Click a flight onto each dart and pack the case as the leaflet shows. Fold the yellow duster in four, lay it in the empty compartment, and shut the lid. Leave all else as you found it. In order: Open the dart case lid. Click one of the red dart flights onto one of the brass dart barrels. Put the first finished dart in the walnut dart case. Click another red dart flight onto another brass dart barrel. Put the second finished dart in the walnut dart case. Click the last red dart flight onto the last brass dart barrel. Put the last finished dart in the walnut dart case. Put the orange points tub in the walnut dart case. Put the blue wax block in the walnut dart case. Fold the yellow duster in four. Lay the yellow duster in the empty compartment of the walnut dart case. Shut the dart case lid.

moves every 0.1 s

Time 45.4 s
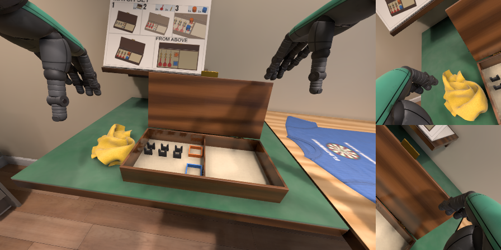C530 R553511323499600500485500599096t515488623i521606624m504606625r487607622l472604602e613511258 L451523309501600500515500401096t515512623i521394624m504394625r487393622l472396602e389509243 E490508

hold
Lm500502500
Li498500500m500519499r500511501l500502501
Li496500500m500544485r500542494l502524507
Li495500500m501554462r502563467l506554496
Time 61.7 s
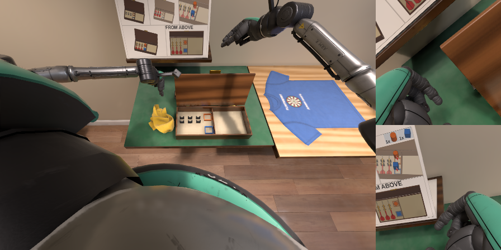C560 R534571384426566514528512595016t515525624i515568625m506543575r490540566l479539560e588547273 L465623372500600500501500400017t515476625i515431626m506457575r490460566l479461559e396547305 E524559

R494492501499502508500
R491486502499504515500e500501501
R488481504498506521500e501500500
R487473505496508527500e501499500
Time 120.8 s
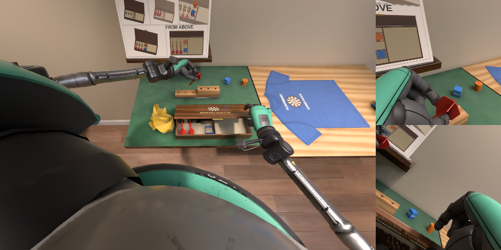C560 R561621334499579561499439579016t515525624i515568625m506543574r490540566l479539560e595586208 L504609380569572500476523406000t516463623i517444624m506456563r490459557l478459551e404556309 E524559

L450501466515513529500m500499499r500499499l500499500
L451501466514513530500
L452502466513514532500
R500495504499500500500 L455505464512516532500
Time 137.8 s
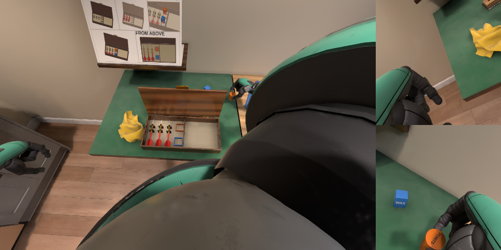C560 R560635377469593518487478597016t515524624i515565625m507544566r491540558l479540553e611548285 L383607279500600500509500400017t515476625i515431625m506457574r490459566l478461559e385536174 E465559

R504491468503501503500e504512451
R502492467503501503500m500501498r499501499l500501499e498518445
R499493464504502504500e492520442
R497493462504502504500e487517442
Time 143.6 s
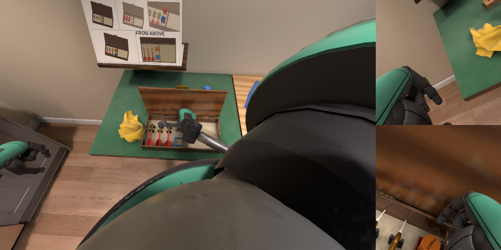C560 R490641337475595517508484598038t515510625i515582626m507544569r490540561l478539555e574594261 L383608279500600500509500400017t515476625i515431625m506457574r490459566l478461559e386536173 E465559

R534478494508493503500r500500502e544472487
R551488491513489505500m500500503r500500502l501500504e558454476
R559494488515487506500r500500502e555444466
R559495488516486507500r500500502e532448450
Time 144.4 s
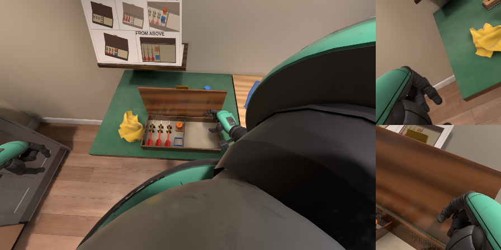C560 R524633332456583535484454588038t515510625i515583625m507544574r490540566l479539560e586569226 L383607279500600500509500400017t515476625i515431625m506457574r490459566l478461559e385536173 E465559

R546500497509489502500e466509478
R553497507510486501500e499507506
R549497525505486496500
R534496543499488491500
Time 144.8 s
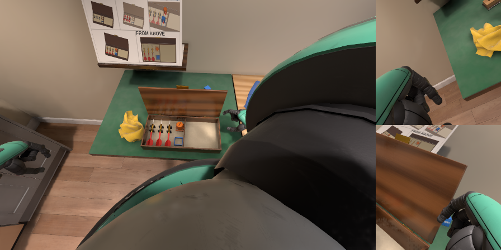C560 R547632335449578536469444577038t515510625i515583625m507544574r490540566l479539560e583573226 L383607279500600500509500400017t515476625i515431625m506457574r490459566l478461559e386536174 E465559

R512498555492491486500e553492564
R494499558488495483500e550484575
R485498552488499484500e541477577
R481498544489500486500e526480570
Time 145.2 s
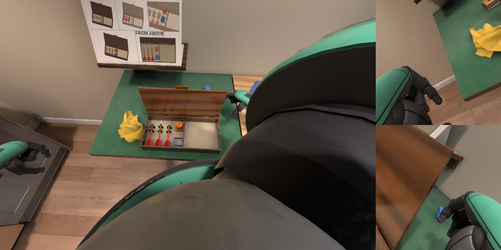C560 R548632357465592519451464580038t515510625i515583625m507544574r490540566l479539560e603567256 L383607279499600500509500400017t515476625i515431625m506457574r490459566l478461559e385536173 E465559

R479499541490500486500e504499561
R477501548488501484500e489511565
R476502553487502483500
R479502549489502485500
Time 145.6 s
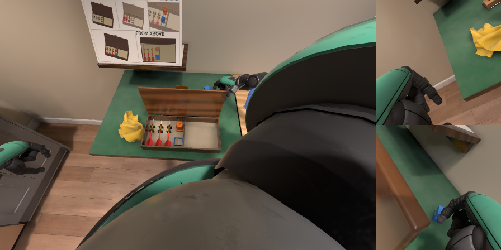C560 R541633374483598504447487584038t515510625i515583625m507544574r490540566l479539560e601568286 L382607279499600500509500400017t515476625i515431625m506457574r490459566l478461559e385537174 E465559

R482502541491501487500
R483503535491500489500
R483505535493500490500e460513541
R480507536494499490500e448521535
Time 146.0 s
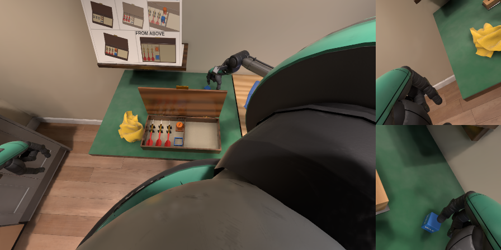C560 R534635393504599488448512584038t515510625i515583625m507544574r490540566l479539560e588569308 L383607279499600500509500400017t515476625i515431625m506457574r490459566l478461559e385536173 E465559

R478509530495497493500e450517529
R480509521497496496500
R487509511499497498500
R494503504
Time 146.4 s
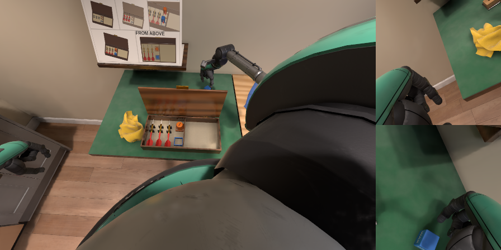C560 R527639402512598482445522581038t515510625i515583625m507544574r490540566l479539560e571573317 L383608278500600500509500400017t515476625i515431625m506457574r490459566l478461559e386536173 E465559

hold
hold
R500501500
R504508503500499500500t500504500i500495500
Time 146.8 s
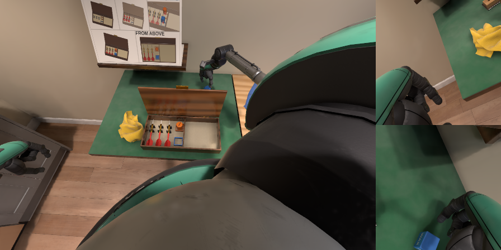C560 R526639402512598483445521581038t515510625i515583625m507544574r490540566l479539560e571574318 L383607279499600500509500400017t515476625i515431625m506457574r490459566l478461559e385536174 E465559

R509516504500498500500
R508521504500498500500t500504500i500495500
R504523502t500504500i500495500
R502519501t500504500i500495500
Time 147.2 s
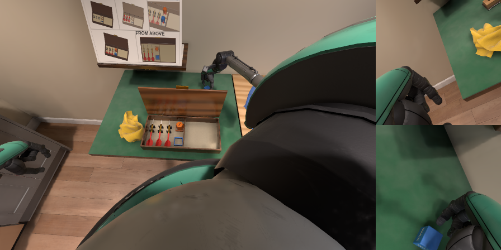C560 R529648404512598483443521580031t515515625i515577626m507544574r490540566l479539560e567575318 L383607279500600500509500400017t515476625i515431625m506457574r490459566l478461559e385536173 E465559

R500513500t500504500i500495500
R500505500t500504500i500495500
Rt500504500i500495500
R500499500t500505500i500494500
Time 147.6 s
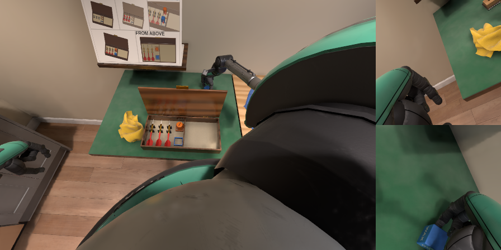C560 R529651404512598483443521580023t515520625i515570626m507544574r490540566l479539560e566576318 L383607279500600500509500400017t515476625i515431625m506457574r490459566l478461559e386536173 E465559

R500498500t500505500i500494500
Rt500505500i500494500
R500497500t500502499i500498499
R500491500t501507499i501493498m500500499r500500499l500500499
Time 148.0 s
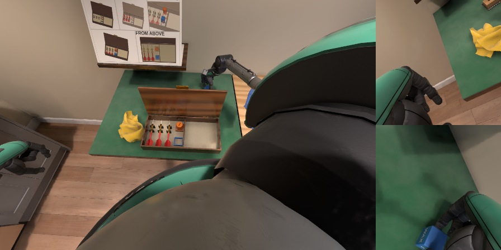C560 R529650404513598483443521580018t515523625i515567626m507544574r490540566l479539560e566576318 L383607279500600500509500400017t515476625i515431625m506457574r490459566l478461559e385536173 E465559

R502484498t501512497i502488496m500500497r500500497l500500497
R508478489501502499500t501515497i502485496
R514474478502505497500i502486496m500500497r500500497l501500497
R523475465503509495500i502485496m500500497r500500497
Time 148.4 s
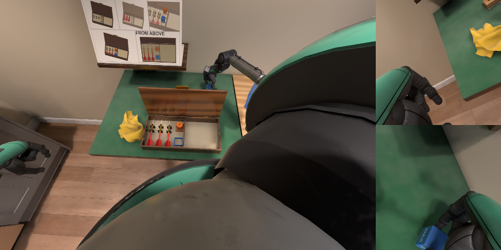C560 R532642399514598485447521582016t515524624i515565625m507544571r490540563l479540557e576573314 L383608278500600500509500400017t515476625i515431625m506457574r490459566l478461559e386536173 E465559

R529479455503512494500m500500497r500500497l501501498
R530481451503512494500m500500497r500500497l500500498
R528481452503512494500e541475467
R528482451504512492500t501515496i502486496m500500497r500501497l500500498e532485462
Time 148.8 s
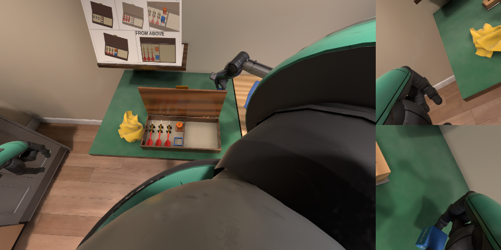C560 R545633380521597488463519591016t515524624i515565625m507544567r491540559l479540554e597564301 L382607279500600500509500400017t515476625i515431625m506457574r490459566l478461559e385536173 E465559

R529484450504513491500
R530487448505514488500m500500497l500501498
R529489448506516485500
R525496448507516481500t501514497m500501498r499501499l500501499
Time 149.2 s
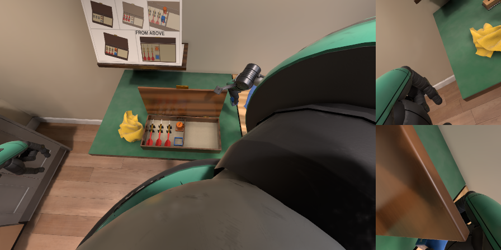C560 R557626359534593491485515598016t515524624i515565625m507544564r491541557l479541552e605563281 L383607279500600500509500400017t515476625i515431625m506457574r490459566l478461559e385536173 E465559

R518503450507516479500e501502484
R502510453507515480500e494509502
R485514456506514484500r500502499l500501499
R467513464503510493500
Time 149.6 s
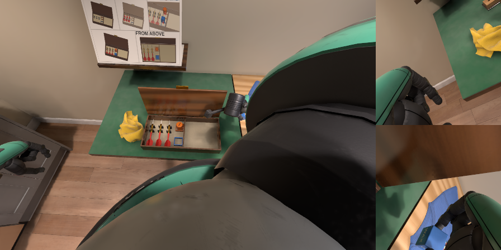C560 R559629338556582491509505599016t515524624i515565625m507545563r490542556l478542551e603567278 L382607279499600500509500400017t515476625i515431625m506457574r490459566l478461559e385536174 E465559

R453510471500506503500
R446507477498503510500
R444506482497502513500
R443505486497500516500e471527498
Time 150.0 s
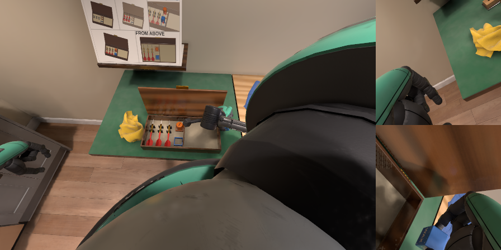C560 R537633327547587487514507599016t515524624i515565625m507545563r490543556l478542551e591582278 L383608279500600500509500400017t515476625i515431625m506457574r490459566l478461559e385536174 E465559

R443504488497499517500e472523498
R443504488496499518500e472521495
R443503489496499519500e471519494
R443504489497499519500e472516493
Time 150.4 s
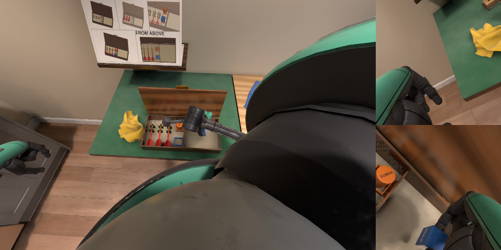C560 R512635322523596483510515598016t515524624i515565625m507545563r490543556l478542551e578592276 L383607279500600500509500400017t515476625i515431625m506457574r490459566l478461559e385536173 E465559

R444505489497499518500
R452508490497499516500
R462513493498499513500
R478518496499499508500
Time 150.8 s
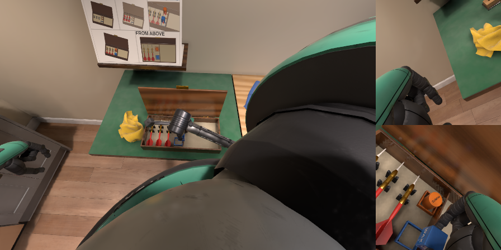C560 R490639318502598479505521598016t515524624i515565625m507545563r490543556l478542551e568597273 L383608279500600500509500400017t515476625i515431625m506457574r490459566l478461559e386536173 E465559

R493520499
R500514500
hold
hold
